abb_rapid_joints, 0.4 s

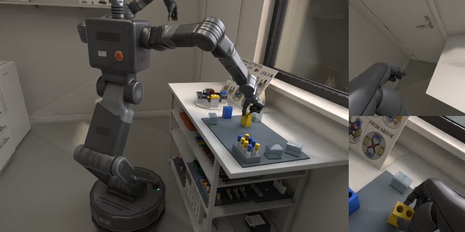R joints 70 123 -118 92 -18 15 132, 135 -679 914, 17 21 -96, 77 -63 0, 13, tips 15 27 124, 16 66 125, 7 44 72, -10 40 64, -21 39 57. L joints 106 -4 -57 68 55 -111 59, 498 -70 1339, 0 0 -100, -100 0 0, 96, tips 15 12 123, 21 -106 124, 4 -106 125, -13 -107 122, -28 -104 102. Torso joints 378. Base. Camera -1015 -754 1367, 84 36 -41, 41 -91 4
T_ROB_R: MoveAbsJ [69.9,123.0,-117.5,91.8,-18.0,15.0,131.7], vmax, fine, tool0;
T_ROB_R: g_MoveTo 12.8;
T_ROB_R: Set_thumb [15.3,27.0,124.1];
T_ROB_R: Set_index [15.6,66.0,125.3];
T_ROB_R: Set_middle [6.6,43.6,71.8];
T_ROB_R: Set_ring [-10.1,40.2,63.7];
T_ROB_R: Set_little [-20.9,39.1,57.2];
T_ROB_L: MoveAbsJ [105.9,-3.5,-56.8,68.0,55.3,-110.6,58.7], vmax, fine, tool0;
T_ROB_L: g_MoveTo 96.0;
T_ROB_L: Set_thumb [15.1,12.0,123.1];
T_ROB_L: Set_index [21.1,-105.7,124.2];
T_ROB_L: Set_middle [4.0,-106.2,125.3];
T_ROB_L: Set_ring [-12.5,-106.9,121.5];
T_ROB_L: Set_little [-28.1,-104.4,102.2];
Set_torso [377.5];
Set_base [0.0,0.0,0.0];

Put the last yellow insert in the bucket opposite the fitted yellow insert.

T_ROB_R: MoveAbsJ [53.0,127.6,-98.2,100.7,-20.7,18.9,138.9], vmax, fine, tool0;
T_ROB_R: g_MoveTo 0.0;
T_ROB_R: Set_thumb [16.2,38.6,121.2];
T_ROB_R: Set_index [17.2,54.2,122.4];
T_ROB_R: Set_middle [6.6,43.6,67.0];
T_ROB_R: Set_ring [-10.0,40.1,59.0];
T_ROB_R: Set_little [-20.6,39.1,53.7];
